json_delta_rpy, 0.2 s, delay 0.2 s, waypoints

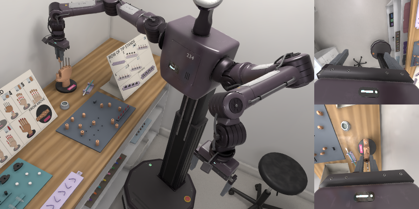R 304 -701 1077, 0 0 -100, 27 -96 0, 16. L 473 411 1325, 0 0 -100, 0 -100 0, 110. Base. Camera 1032 569 2064, -60 -44 -66, -69 71 15

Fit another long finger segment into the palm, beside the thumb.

{"right": {"position": {"x": -0.2, "y": -0.6, "z": 0.1}, "rotation": {"roll": -0.1, "pitch": -0.1, "yaw": 0.2}, "grip": 0.00}, "left": {"position": {"x": 0.2, "y": 0.5, "z": -0.3}, "rotation": {"roll": -0.1, "pitch": -0.1, "yaw": 0.0}}, "base": {"forward": 0.1, "left": -0.3, "turn_left": 0.0}}
